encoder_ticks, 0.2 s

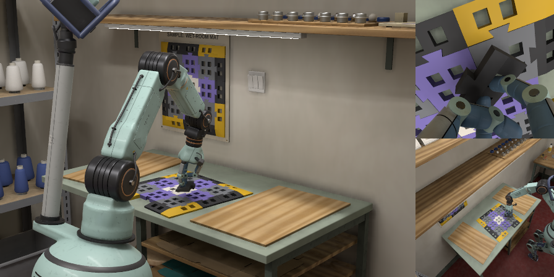R joints -17 24 98 9 51 -114, 440 180 74, -10 15 -98, -56 81 18, 23, tips 0 28 103, 14 6 147, -13 6 147. Torso joints 195. Base. Camera -1079 -1336 749, 71 66 -23, 68 -73 0
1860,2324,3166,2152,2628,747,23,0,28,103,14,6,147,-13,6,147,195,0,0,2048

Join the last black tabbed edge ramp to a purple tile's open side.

1790,2327,3176,2126,2634,657,8,0,28,102,1,5,141,0,5,142,195,0,0,2048
